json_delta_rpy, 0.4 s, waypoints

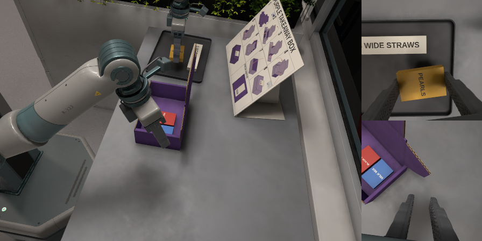R 646 -130 981, 31 6 -95, 61 -78 15, 30. L 613 361 877, 0 0 -100, 8 -100 0, 84. Base. Camera 721 -516 1565, -4 61 -79, 99 16 7

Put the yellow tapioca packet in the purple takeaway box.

{"right": {"position": {"x": 0.2, "y": 0.0, "z": -0.1}}, "left": {"position": {"x": 0.8, "y": -14.4, "z": 22.7}, "rotation": {"roll": -0.1, "pitch": 0.2, "yaw": -18.1}, "grip": 0.65}}
